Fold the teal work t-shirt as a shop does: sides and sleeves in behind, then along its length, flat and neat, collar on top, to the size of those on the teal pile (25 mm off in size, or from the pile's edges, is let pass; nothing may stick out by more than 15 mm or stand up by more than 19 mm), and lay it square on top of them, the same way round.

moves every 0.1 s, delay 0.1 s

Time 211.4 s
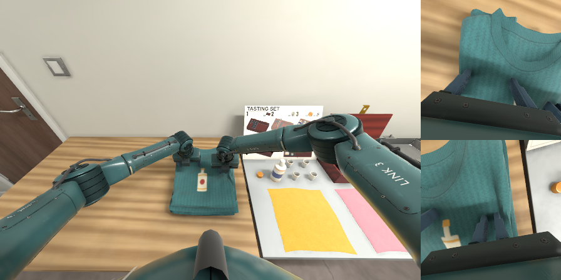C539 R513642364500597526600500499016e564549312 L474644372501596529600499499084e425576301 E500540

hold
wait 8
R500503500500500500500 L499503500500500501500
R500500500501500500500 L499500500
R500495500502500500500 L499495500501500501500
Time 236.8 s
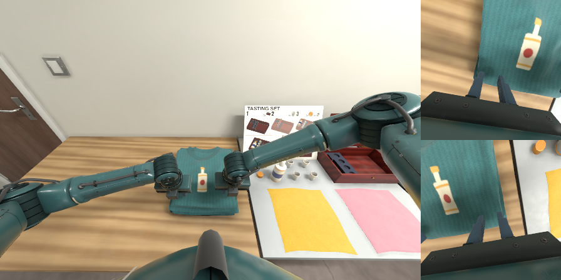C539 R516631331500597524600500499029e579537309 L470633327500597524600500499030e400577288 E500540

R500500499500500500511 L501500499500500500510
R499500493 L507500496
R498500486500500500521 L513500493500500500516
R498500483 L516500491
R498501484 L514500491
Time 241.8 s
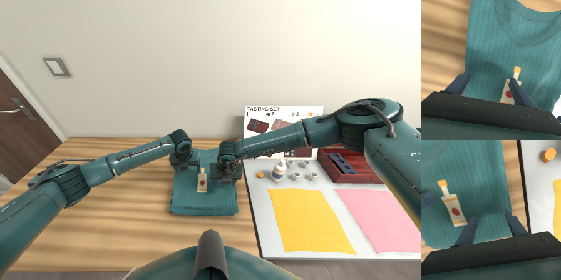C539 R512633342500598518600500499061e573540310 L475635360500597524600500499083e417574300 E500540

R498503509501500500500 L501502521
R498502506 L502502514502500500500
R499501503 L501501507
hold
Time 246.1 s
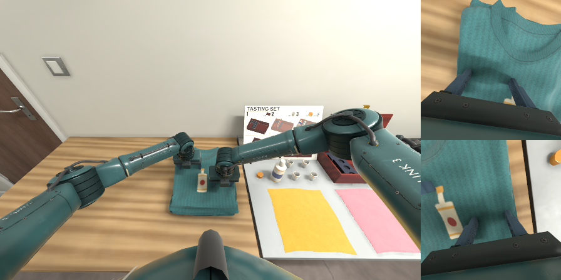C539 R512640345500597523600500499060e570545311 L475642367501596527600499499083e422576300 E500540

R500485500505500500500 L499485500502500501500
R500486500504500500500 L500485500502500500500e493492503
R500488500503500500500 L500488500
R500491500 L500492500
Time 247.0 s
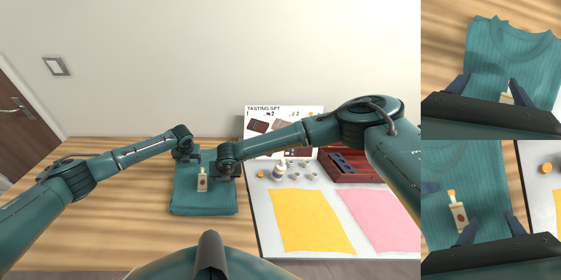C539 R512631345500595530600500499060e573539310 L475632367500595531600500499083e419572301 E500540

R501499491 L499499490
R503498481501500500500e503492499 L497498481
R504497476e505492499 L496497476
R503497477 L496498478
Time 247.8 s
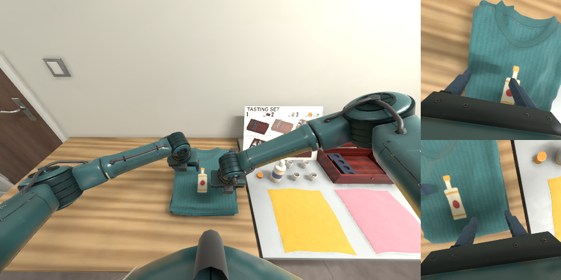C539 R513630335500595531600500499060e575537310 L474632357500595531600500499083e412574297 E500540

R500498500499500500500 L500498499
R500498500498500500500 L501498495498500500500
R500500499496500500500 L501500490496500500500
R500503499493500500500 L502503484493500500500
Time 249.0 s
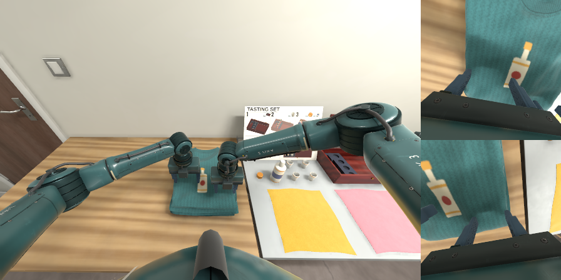C539 R513637333500600503600500499060e574544310 L475639344500600503600500500083e416577297 E500540

R500516500 L500517500
R500513500 L500514500
R500510500 L500509500
hold
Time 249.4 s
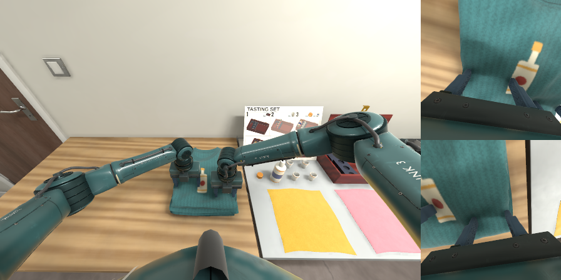C539 R513643333500600501600500499060e572548310 L475645344500600502600500499083e417579297 E500540

L500502500
L500502500
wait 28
R501498500501500500500 L500498500
R501494500 L500494500501500500500
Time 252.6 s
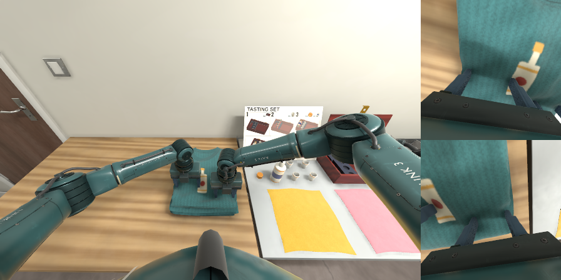C539 R513643334500600502600500499060e573548310 L475645344500600502600500499083e417579297 E500540

R500489500502500500500 L500488500502500500500
R500484501503500500500 L499484500503500500500
R500483500506500500500 L499483500506500500500e490491500
R500484500508500500500 L499484499508500500500
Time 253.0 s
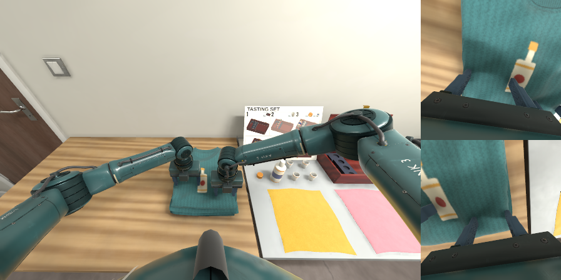C539 R513638334500600506600500499060e574543310 L475640344500600506600500499083e414577297 E500540

R500485499510500500500 L498485498510500500500
R500486498511500500500 L498486497511500500500
R501490498509500500500 L497490496509500500500
R501493498506500500500e500491500 L498494497506500500500
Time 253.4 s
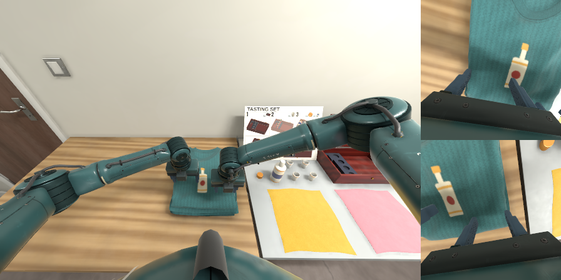C539 R513632333500598520600500499060e576538310 L474633343500598520600500499083e408575295 E500540

R500497499503500500500 L499498498
hold
L500500500500500500500
hold
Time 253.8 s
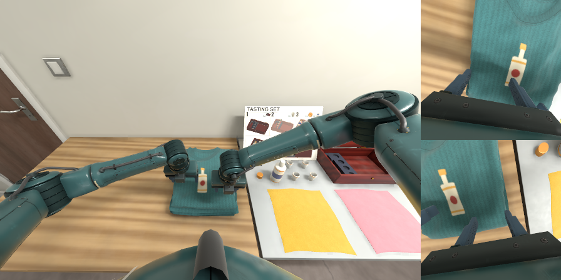C539 R513631332500597524600500499060e576536310 L474632342500597524600500499083e407575294 E500540

L500500500
hold
R500501500 L500501500
R501502500 L499503500
R501502500
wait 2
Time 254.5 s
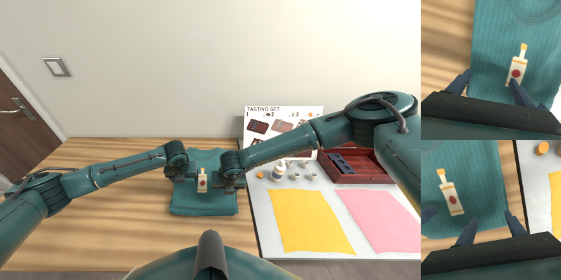C539 R514631332500597524600500499060e576537310 L474633342500597524600500499083e407575294 E500540

R500499490 L499499490
R501498480 L498498480
R501497475 L497497474
R501497476 L498497476
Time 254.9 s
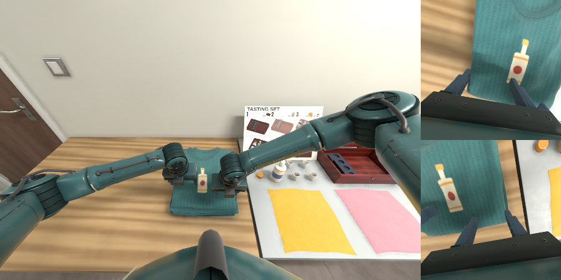C539 R514631328500597524600500499060e577536309 L473633338500597524600500499083e405576292 E500540

R500498485 L499499485
R500499495
hold
hold
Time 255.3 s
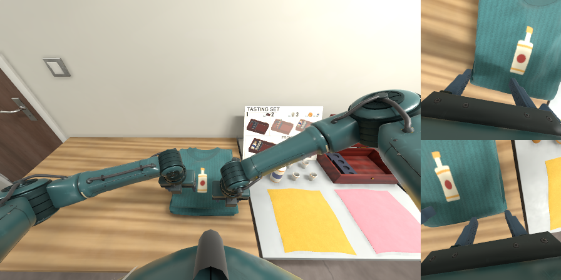C539 R514630322500597524600500499060e577536309 L473632332500597524600500499083e403576290 E500540

hold
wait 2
L501499501
hold
L500500500
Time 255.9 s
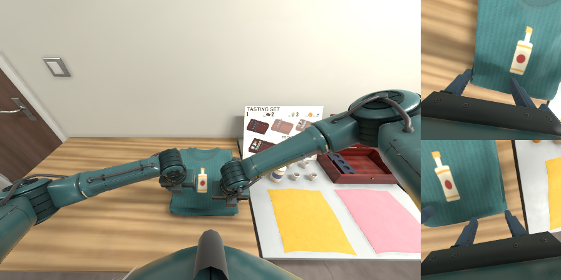C539 R514630322500597524600500499060e577536309 L473632332501597524600500499083e403576290 E500540

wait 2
R504497498500500500503 L495497497
R509493496500500500506 L489493493
R515489493 L482488489
R519486491500500500503 L476486485
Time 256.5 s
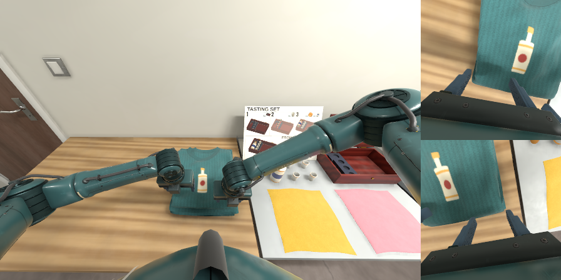C539 R516629321500597524600500499066e579535308 L471630330501597524600500499083e401576289 E500540

R521483491 L473484484
R521483491500500500504 L473484484e474484484
R521484490 L473484484
R521484490500500499504 L473484484
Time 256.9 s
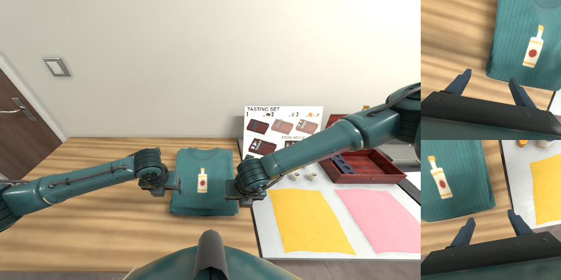C539 R524622317499597524600501499073e589529304 L460624324501597524600500499083e390571283 E500540

R521484490 L474484484
R521484491500500500503 L474484484
R522484491 L473484484
R522483491499500500504 L473484484
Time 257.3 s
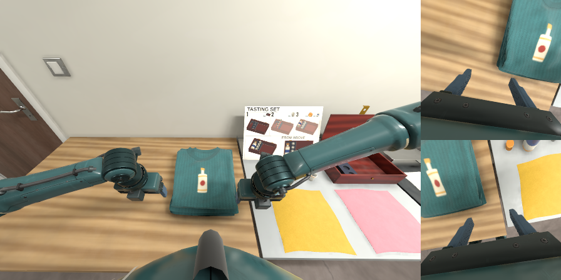C539 R535614313500597525600501499080e602524296 L447616316501597524600499499083e377562270 E500540

R521483490e527500477 L473484484
R520484491e528506476 L474484485
R516488493e521505480 L480487488
R511492495 L486492492
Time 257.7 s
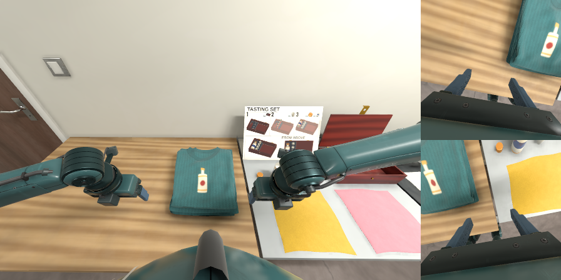C539 R543607309500597524600501500084e613524286 L436609310500597524600500499083e370553259 E500540

R505496498 L493496496
L497499499
R500500500
hold
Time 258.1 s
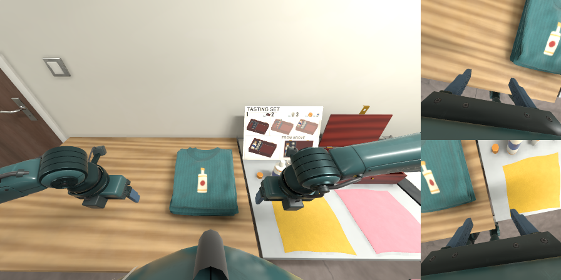C539 R545605308500597524600500500084e614524284 L433607308500597524600500499083e369552256 E500540

hold
hold
hold
hold
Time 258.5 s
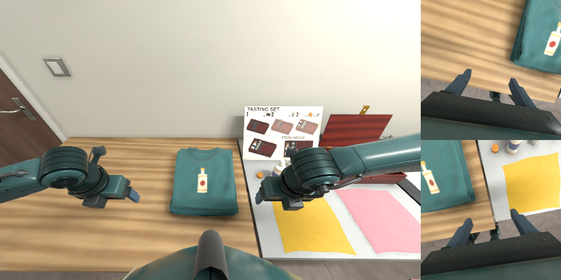C539 R545605308500597524600500500084e614524284 L433607308500597524600500499083e369552256 E500540

hold
hold
hold
hold
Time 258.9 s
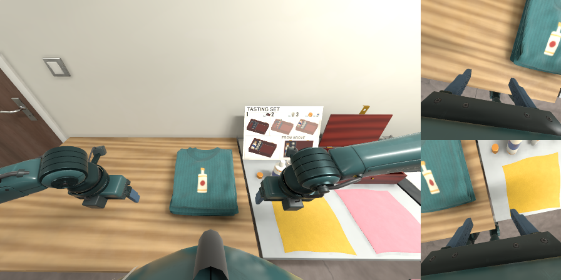C539 R545606308500597524600500500084e614524284 L433607308500597524600500499083e369552256 E500540

done
